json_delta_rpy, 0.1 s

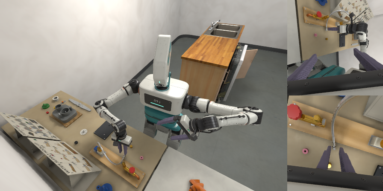R 462 -114 67, 12 0 -99, 9 -100 1, 28. L 332 143 315, 8 -78 -63, 8 -62 78, 128. Base. Camera 825 302 1033, -65 -39 -65, -48 88 -5

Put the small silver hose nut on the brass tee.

{"right": {"position": {"x": 0.3, "y": 1.2, "z": -6.3}}}
